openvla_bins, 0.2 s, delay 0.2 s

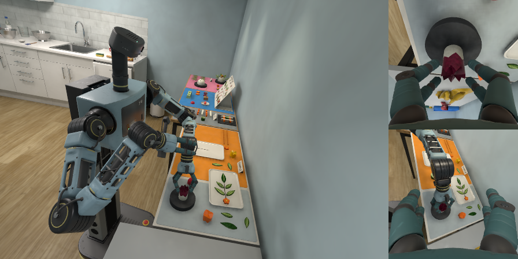R -63 71 790, 41 25 88, 90 2 -43, 112, tips 19 -66 131, 19 66 131, -19 66 131, -19 -66 131. L -48 285 970, -9 99 10, 98 7 16, 48, tips 19 33 131, 19 -31 131, -19 -32 131, -19 32 131. Base. Camera 827, 15 -85 -51

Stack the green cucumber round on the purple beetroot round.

128 128 128 128 128 128 255 128 128 128 128 128 128 128 128 128 128 128 128 132 109 156 133 110 119 151 128 128 128 128 128 128 128 128 128 128 128 128 128 128 128
